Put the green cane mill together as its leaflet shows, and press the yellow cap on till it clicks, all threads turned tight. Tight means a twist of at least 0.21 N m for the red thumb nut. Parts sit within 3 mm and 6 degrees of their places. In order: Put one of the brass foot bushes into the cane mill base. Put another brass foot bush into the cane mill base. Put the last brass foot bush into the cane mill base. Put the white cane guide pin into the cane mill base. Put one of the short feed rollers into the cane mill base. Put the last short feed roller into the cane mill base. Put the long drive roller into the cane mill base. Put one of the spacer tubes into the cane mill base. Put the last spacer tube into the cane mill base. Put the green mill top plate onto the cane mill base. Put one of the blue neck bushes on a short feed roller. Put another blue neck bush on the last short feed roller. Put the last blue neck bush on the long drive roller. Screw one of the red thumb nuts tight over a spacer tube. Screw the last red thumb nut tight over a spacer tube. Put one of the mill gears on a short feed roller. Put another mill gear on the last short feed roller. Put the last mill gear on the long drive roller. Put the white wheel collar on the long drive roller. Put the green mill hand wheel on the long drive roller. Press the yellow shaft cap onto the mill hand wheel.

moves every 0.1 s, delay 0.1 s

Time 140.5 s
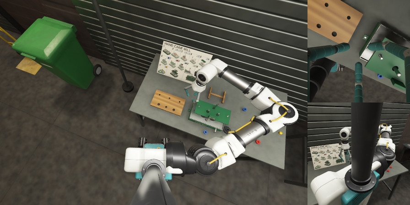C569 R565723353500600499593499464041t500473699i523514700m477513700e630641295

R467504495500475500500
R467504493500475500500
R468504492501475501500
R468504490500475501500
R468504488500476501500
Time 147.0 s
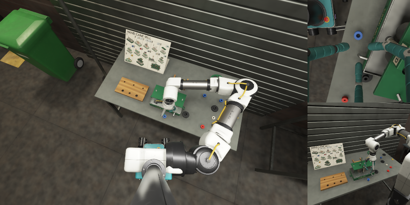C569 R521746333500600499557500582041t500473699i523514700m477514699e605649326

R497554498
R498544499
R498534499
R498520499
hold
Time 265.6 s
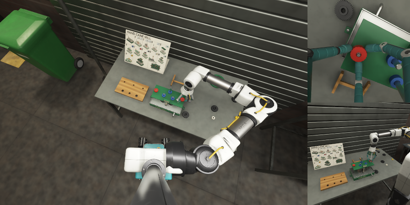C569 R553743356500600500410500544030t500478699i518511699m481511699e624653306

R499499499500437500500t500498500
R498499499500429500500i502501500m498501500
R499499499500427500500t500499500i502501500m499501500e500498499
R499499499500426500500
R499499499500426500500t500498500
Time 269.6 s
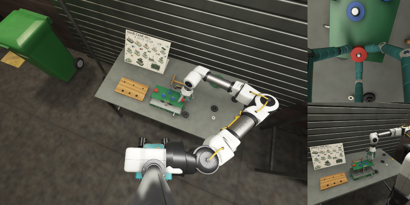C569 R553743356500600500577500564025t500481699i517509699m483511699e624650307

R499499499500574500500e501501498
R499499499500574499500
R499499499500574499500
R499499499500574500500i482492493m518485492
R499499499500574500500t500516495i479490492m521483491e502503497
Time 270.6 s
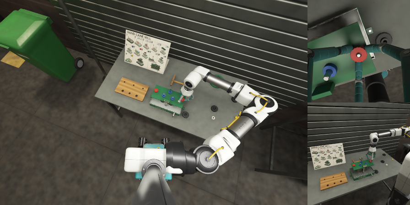C569 R553744356499600500517500402025t500481698i516510699m483510699e624652306

R498499499500574499500t500515496i480491493m520485492
R498499499500574500500e501501498
R498499499500574500500t500517494i478490491m522483490
R498499499500574500500t500520493i475488490m525482489
R498499499500574500500t500521493i474488489m526481488
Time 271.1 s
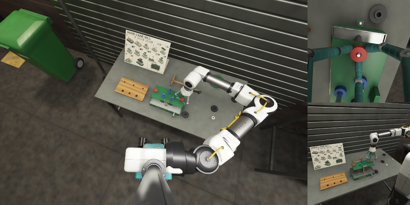C569 R553744356500600500424499435025t500481699i516509699m483510699e624652306

R498499499500574499500i473488489e503502497
R498499499500574499500i473489489m525480488
R498499499500571499500
R499499499500552500500i471491489m523478488
Ri470494489m521476489
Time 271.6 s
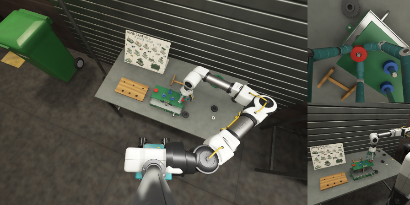C569 R553744356500600500405500531025t500481699i518505698m486513699e624653306

Ri469498490m519472489
Ri469500490m518470488
Rm518469488
Ri469501490m517468488
R499499500500503500500i468502490
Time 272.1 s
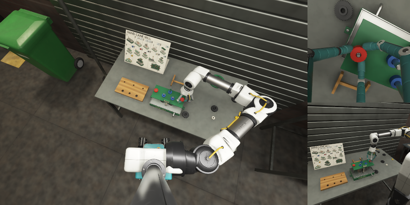C569 R553744356500600500411500545025t500481699i518504698m487514699e624654306

R499499500500506500500i468503490m517467488
R499499500500507500500
hold
Ri469503490m518467487
R499499499500502499500i475493490
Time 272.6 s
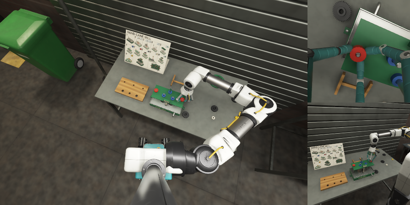C569 R553744356500600500413500550025t500480699i513513698m486512699e624654306

hold
Ri476491491
hold
R500499499t500517495i482494494m518481491
Rt500506498i494498498m505492498
Rt500499500i500501500m499500500
Rt500498500i500501500
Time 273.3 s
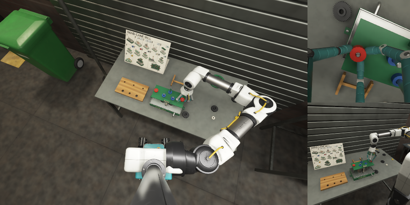C569 R554744356500600500414500551026t500480699i514512698m486513699e624654306

Rt500498500i500501500m497500500
Rt500498500i501501500m497500500
Rt500495500i505503500m493501500
Ri507502500m493501500
Ri507501500m495500500
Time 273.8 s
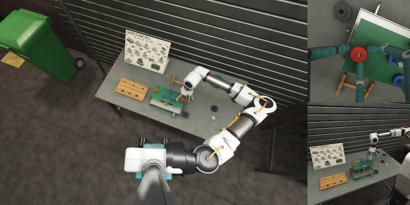C569 R554744356500600500414500551036t500475699i518515699m480515699e624654306

Ri504499501
R499497499t500501501i501498501m501498500
R499489499t500504499i494495499m507495498
R499481499500499500500t500501500i499499500m501499500
R501477499500492500500e505489494
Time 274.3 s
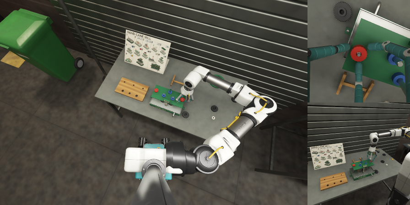C569 R554743356500600500414500551035t500475699i521512699m480512698e624654306

R503480498500485500500t500498501
R507484497500479500500
R510489496500477500500
R513491494500476500500
R513493492500476500500
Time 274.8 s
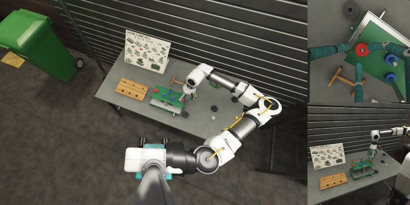C569 R556736355500600500405500530039t500474700i522513699m478513699e626650303

R512495489500476500500
R511496487500476500500
R509496485500476500500
R508496484500476500500
R507496484500476500500
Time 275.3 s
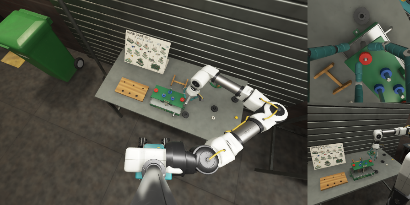C569 R561735351500600500400500496039t500474700i522513699m478513699e630650297

R506497484500476500500
R505498484500477500500e509498484
R505499483500477500500e508498484
R504501483500476500500
R504503484500476500500
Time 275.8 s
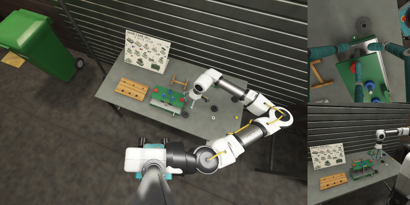C569 R564734344499600500407499464039t500474700i522513699m478513699e633650291

R503507485500476500500
R502510487500476499500
R501512488500476499500
R501513490500476500500
R501514491500476500500
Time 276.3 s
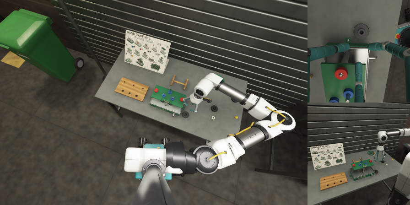C569 R565738339500600500425500434039t500474700i522513699m478513699e635651287

R501515493500476500500
R500515494500477500500
R499516495500477500500
R499516496500477500500
R499516497500476500500e501500499
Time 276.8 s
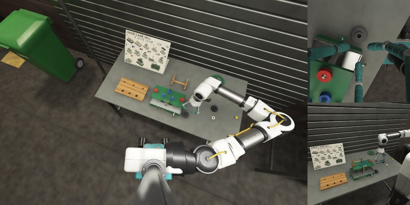C569 R566744337500600500451499413039t500474700i522513699m478513699e635653285

R499516497500476500500e500500500
R499516498500476500500e501501499
R499519498501477500500
R499524498501480500500
R499535499500486500500
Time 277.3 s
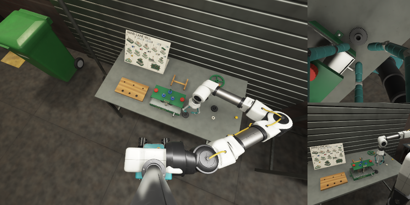C569 R566752336500600500482500402039t500474700i522513699m478513699e635654287

R499545499
R499545499
R499537499
R499523499501500500500
hold
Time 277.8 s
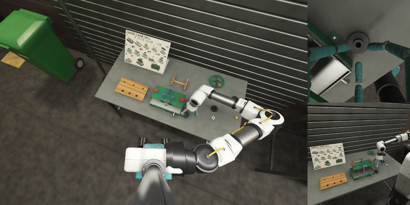C569 R566768336500600499492499400039t500474700i522513699m478513699e633660290

hold
hold
hold
R499505499
R499512500501499500500
R499519500
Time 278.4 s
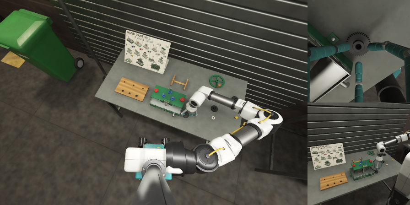C569 R566771336500600500491500400039t500474700i522513699m478513699e632661291

R499521501
R500519500e497506504
R499514500e497504504
R499508499
hold
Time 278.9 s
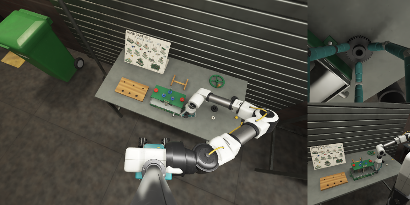C569 R566778337500600500492500400039t500474700i522513699m478513699e631663293

hold
Rt500503500i498498500m502499500
Rt500505500i496497500m504498500
Rt500505500
Rt500505500i496498500m504498500
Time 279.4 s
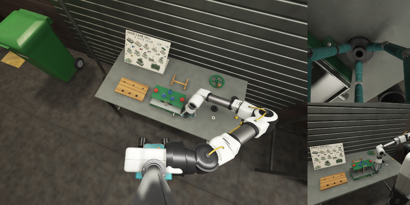C569 R566779337500600500492500400033t500477699i520511699m480512699e631664293

Rt500505500i496498500m504498500
Rt500505500i496498500m504498500
Rt500505500i499500500m504498500
R499499499t500501500i499499500m501499500
Rt500507498i491495497m508495497
Rt500511495i484491494m514491494
Rt500512495i484491494m515491494
Rt500511496
hold
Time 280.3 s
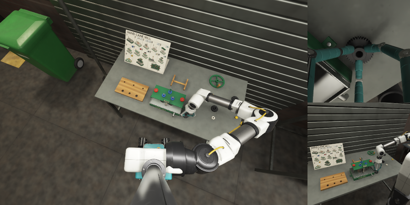C569 R566780337500600500492500400021t500484699i516509699m485509699e631664293

hold
R499489499
R499478499
R498462500
R497449501
R496440501t500512497i483491494m516490494
R495434502t500513496i481490493m518489493e507477488
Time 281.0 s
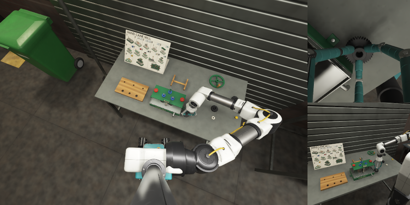C569 R566770337500600500492500400021t500484699i516509699m485509699e632661290

R494431503t500515495i479489492m521488491
R492430505
R489431508
R486432510
R481434513
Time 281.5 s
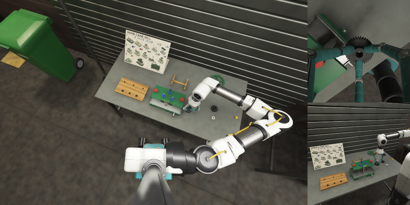C569 R564743339500600501492501400021t500485699i515509699m485509699e634652288

R476437516e488478522
R469442521
R463448526
R455459529
R449470532
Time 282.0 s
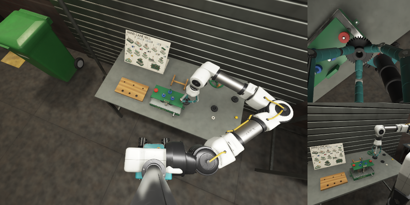C569 R554719347500600500492500400021t500485699i515509699m485509699e628643299

R443483532500500499500
R440494531e455492549
R438506527e453497546
R440516524e455502540
R450528518
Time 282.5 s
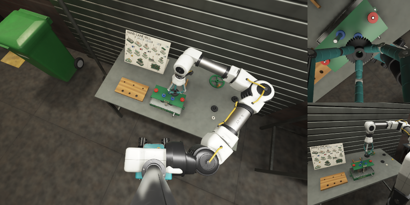C569 R533712360501600500492500400021t500485699i515509699m485509699e611638320

R462537513
R477538507
R487533503
R494520500
Ri479490492
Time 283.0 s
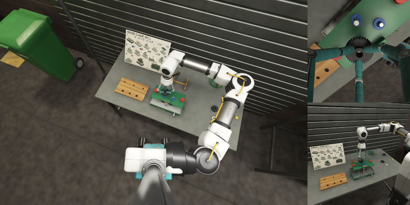C569 R519726365501600500492500400021t500485699i515509699m485509699e599644330

R499502499
hold
hold
hold
R499499499
R499501499
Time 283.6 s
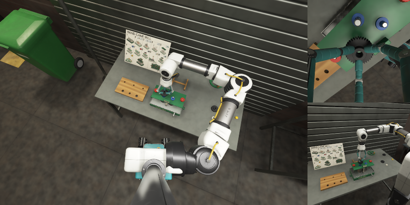C569 R518729366500600500492500400021t500485699i515509699m485509699e599645331

R499504500
R499505500
R499506500500500501500
R499505500
R499506499
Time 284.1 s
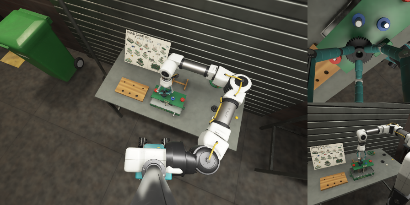C569 R518731366500600500492500400021t500485699i515509699m485509699e598646331

R499505499
R498506499
R498505499
R499506499
R499506499
